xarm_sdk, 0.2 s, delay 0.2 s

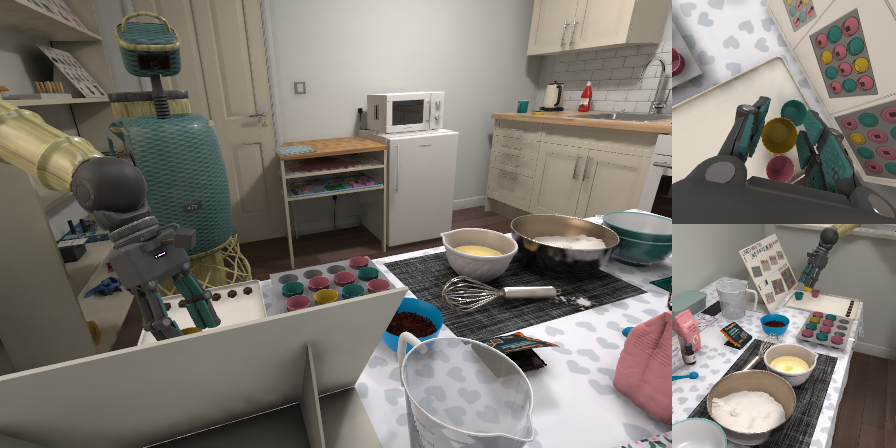R 893 -175 101, 37 19 -91, 45 -89 0, 46. Base. Camera 1374 -229 424, -77 53 -37, 58 81 -5
arm.set_servo_cartesian([893.5, -175.2, 101.0, -179.9, -24.6, 26.8])
arm.set_gripper_position(349)
base.move(0.0, 0.0, 0.0)

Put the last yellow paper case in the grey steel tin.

arm.set_servo_cartesian([863.1, -76.2, 101.7, -179.9, -24.6, 26.8])
arm.set_gripper_position(335)
